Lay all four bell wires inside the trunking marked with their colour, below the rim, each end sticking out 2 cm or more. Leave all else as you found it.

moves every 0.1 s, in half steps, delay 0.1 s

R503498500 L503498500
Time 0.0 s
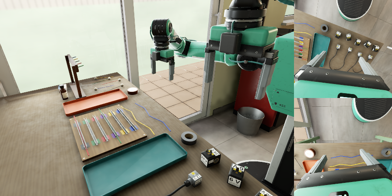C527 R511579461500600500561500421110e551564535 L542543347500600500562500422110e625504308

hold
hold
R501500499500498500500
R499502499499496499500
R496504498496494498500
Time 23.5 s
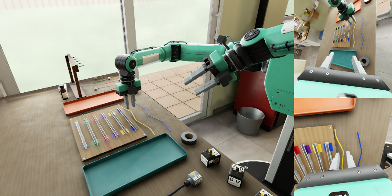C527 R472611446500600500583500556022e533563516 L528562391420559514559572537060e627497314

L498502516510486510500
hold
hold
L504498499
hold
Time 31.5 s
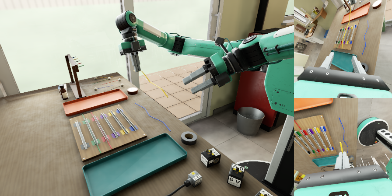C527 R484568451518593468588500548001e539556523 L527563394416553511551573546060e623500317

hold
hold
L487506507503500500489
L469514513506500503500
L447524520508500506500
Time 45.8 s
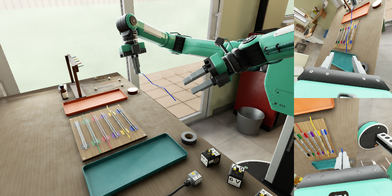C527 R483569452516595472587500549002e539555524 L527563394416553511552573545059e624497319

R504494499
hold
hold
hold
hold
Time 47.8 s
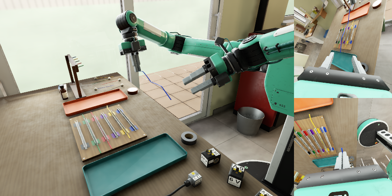C527 R484568451517594470588500548002e539555523 L527563394416553511552573545059e624497319

hold
hold
hold
hold
hold
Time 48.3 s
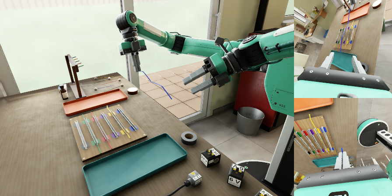C527 R484568451517594470588500548002e539555523 L527563394416553511552573545059e624497319

hold
hold
hold
hold
hold
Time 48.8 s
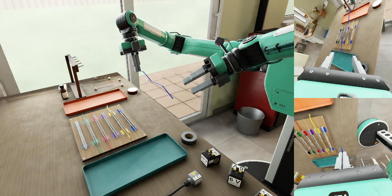C527 R484568451517594470588500548002e539555523 L527563394416553511552573545059e624497319

hold
hold
hold
hold
hold
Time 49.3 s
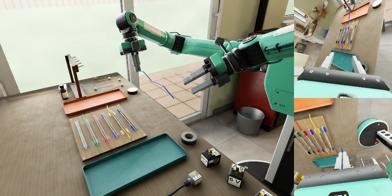C527 R484568451517594470588500548002e539555523 L527563394416553511552573545059e624497319

L500500500500500500490
L487506501503500503500
L473514503507500504500
L456522506510500505500e465542503
L443528507513500507500e457554504
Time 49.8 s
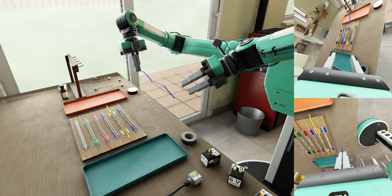C527 R484568451516594470588500548002e539555523 L524564394415552512551572547049e621501318

L442528508513500507500
L449524507511500506492
L462518506507498504500
L476512506504500504500
L490504504
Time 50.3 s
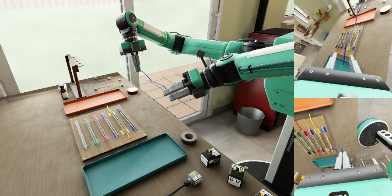C527 R484568451517594470588500548002e539555523 L509572396413546516547570554041e612514319

hold
hold
L504498499500500500460
L503498500500500500460
L503498500500500500466
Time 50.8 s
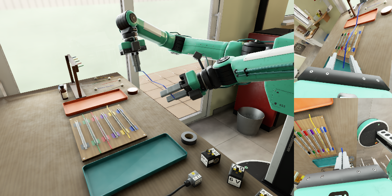C527 R484568451516594470588500548002e539555523 L508573397412545517547570555033e610516319

hold
R504498499501500501500 L504496499497500500500
R504498499511500506500 L506494495489500494500
R503496500522500512500 L507494490478500488500e510444546
R503496500526500516500 L507492490473500487500e513438557
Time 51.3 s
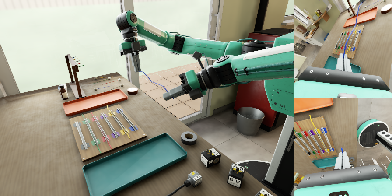C527 R484568451515595473588500548002e538554523 L508573396413548515548571552001e611513321

R503498500526502516500 L509492489472500485500
R503498500528500515500 L509492489472500485500
R503498500527500513500 L510492488475500485500
R498498507517500509500 L513494482486500491500
R495498513e503496503 L515496475494498497500
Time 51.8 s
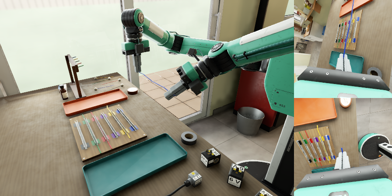C527 R484568451501600497588500548002e535553518 L509571394421561502558574534001e615500334

R491498520e504492504 L515498469
R489498527 L517498465
R489498529 L515498464
L512498464
hold
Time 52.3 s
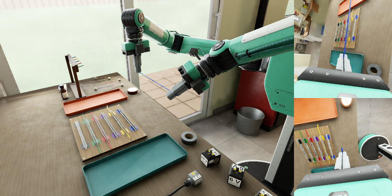C527 R484567450502600496587500550002e535552518 L511571393421562502559574532001e616499333

hold
R494500520 L503498483
R501500510 L494502497499494501500e491504514
R501498507 L497520503511496506500e487518495
R503498503 L500544506527498513500
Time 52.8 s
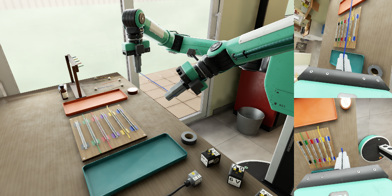C527 R484568451500600499588500548002e535552518 L509572394421561501558574533001e615499335

R503498497 L497564508535500519500
L495568513538500522540
L497554517533500518540
L500536514524500513540e478588463
L507514507513500507522
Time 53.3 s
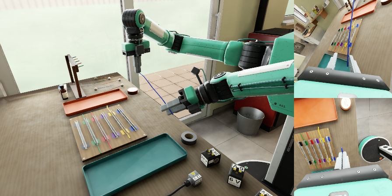C527 R483568450500600500588500548002e535552518 L507587396413546516547569555048e607522321

R503498503 L516498502503500503500
R496500501 L528484495496500498500
R486504502 L538476491494500497500
R470512503 L543468490493500496500
R455520504 L544460491493500496500e527442502
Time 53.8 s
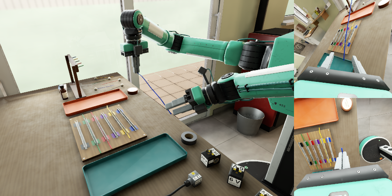C527 R481569451500600500588500548002e535552518 L514585396412545516546570555060e608523317

R442528508 L541452494490500495500e531434509
R435530510 L536448494490500495500e531436512
R432532509 L533444497492500494500e534436515
R433530508 L530444497492500494500e535438517
R439528508 L527448497493502496500e534444515
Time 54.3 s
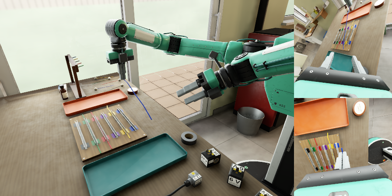C527 R464577454501600500588499548001e531553512 L523572394415550513550572549060e617506318

R447522508 L523454498494500497500
R464516506 L517466498496500498500
R480510502 L511480500496500498500
R492508500 L507490499
R499508501
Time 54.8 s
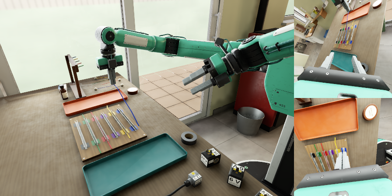C527 R453583455500600500588500548001e527553506 L527563394416553510551573546060e624495321

R503504500
R503500500
hold
R503496500
hold
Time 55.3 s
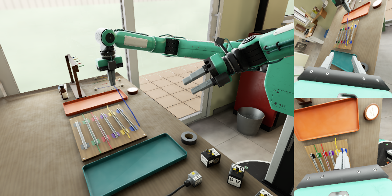C527 R452584455500600500588500548001e527554506 L527563394416553510551573546060e625495321

R503498500
R503510500
R504526499
R504542499
R503556500
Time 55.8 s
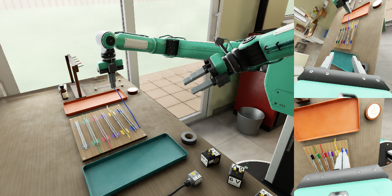C527 R452588455500600500588500548001e527554507 L527563394416553510551573546060e624495321

R503560500
R503560500
R503558500
R503556500
R504548499
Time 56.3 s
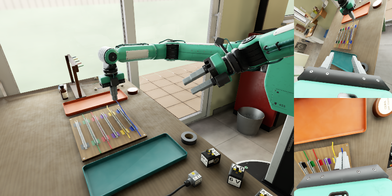C527 R452605455500600500588500548001e529559509 L527563394416553510551573546060e625495321

R504538499
R503524500
R503514500
R503506500
R501500499500502500500
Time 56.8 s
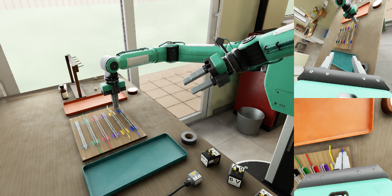C527 R453614455500600500588500548001e529562510 L527563394416553510551573546060e625495321

R501496499
hold
hold
hold
R503496500500500500514
hold
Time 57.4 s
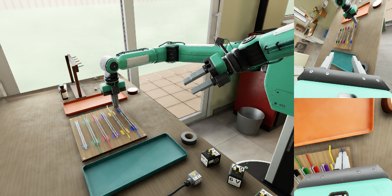C527 R452614455500600500588500547003e529562510 L527563394416553510551573546060e625495321

hold
hold
R503486500500500500507
R503466500
R503438500e496480496
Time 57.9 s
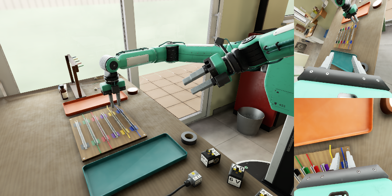C527 R452612455500600500588500547022e529562510 L527563394416553510551573546060e625495321

R504412499
R503408500500500500528
R503428500
R503456500
R503478500
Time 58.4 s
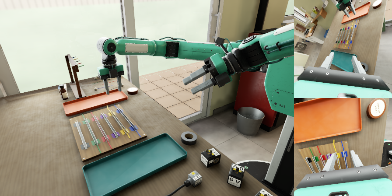C527 R453593455500600500588500547050e528557508 L527563394416553510551573546060e625495321

hold
hold
hold
hold
hold
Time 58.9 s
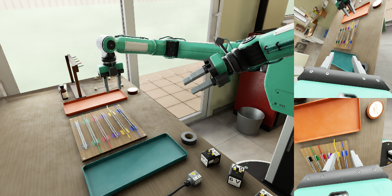C527 R453591455500600500588500547050e528556508 L527563394416553510551573546060e625495321

hold
hold
hold
hold
hold
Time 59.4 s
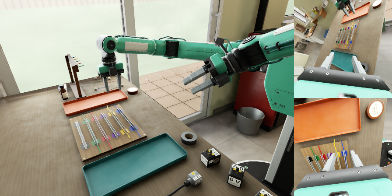C527 R453592455500600500588500547050e528556508 L527563394416553510551573546060e625495321

done
